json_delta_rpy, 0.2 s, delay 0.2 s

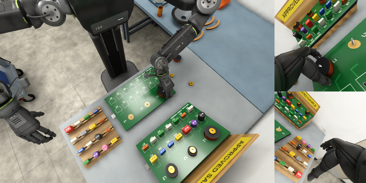R 455 -411 245, 0 0 -100, 99 14 0, 81, tips 13 -10 103, 18 89 104, 3 90 105, -11 90 102, -24 88 86. L 505 107 27, 0 0 -100, -99 -12 0, 71, tips 12 3 104, 20 -81 105, 5 -81 105, -9 -34 55, -18 -33 49. Base. Camera 658 -136 702, -32 15 -94, 48 88 -2

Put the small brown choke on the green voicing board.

{"left": {"position": {"x": -16.8, "y": 13.6, "z": 11.5}, "rotation": {"roll": 0.1, "pitch": 0.0, "yaw": -7.6}, "grip": 0.69, "thumb": {"thumb_x": 0.1, "thumb_y": -2.3, "thumb_z": 0.1}, "index": {"index_x": 0.0, "index_y": 2.9, "index_z": 0.0}, "middle": {"middle_x": 0.0, "middle_y": 2.8, "middle_z": 0.0}}}
